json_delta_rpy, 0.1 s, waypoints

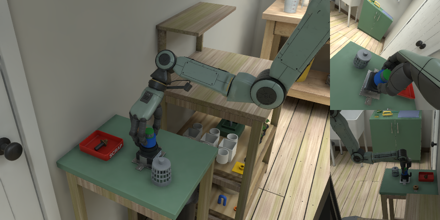R 581 -1 101, -1 0 -100, 47 89 0, 42, tips 20 25 148, 31 86 149, 8 86 149, -13 49 74. Camera 328 860 772, 19 -82 -53, -97 -23 1

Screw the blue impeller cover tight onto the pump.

{"arm": {"position": {"x": 0.7, "y": 1.2, "z": 0.9}, "rotation": {"roll": -0.4, "pitch": -0.3, "yaw": -19.0}, "grip": 0.24, "thumb": {"thumb_x": 1.7, "thumb_y": 25.8, "thumb_z": -6.0}, "index": {"index_x": -1.0, "index_y": -13.0, "index_z": -2.0}, "middle": {"middle_x": 0.0, "middle_y": -12.0, "middle_z": -3.0}, "ring": {"ring_x": 0.0, "ring_y": 1.0, "ring_z": -3.0}}}
